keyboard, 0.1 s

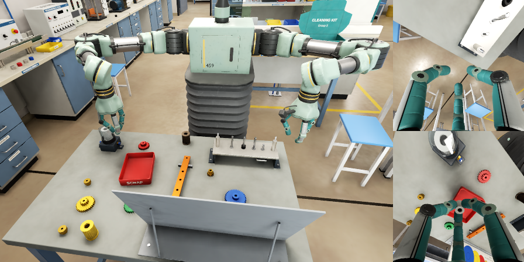R -330 521 701, -1 100 -1, 100 1 4, 12, tips 0 -12 146, 13 7 147, -13 7 146. L 349 524 642, 0 100 0, -79 0 62, 38, tips 0 27 146, 23 -13 146, -24 -14 147. Base. Camera 687, -2 61 79, 100 3 0

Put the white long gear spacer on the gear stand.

R> d23 r3 q1 x12 L> x1
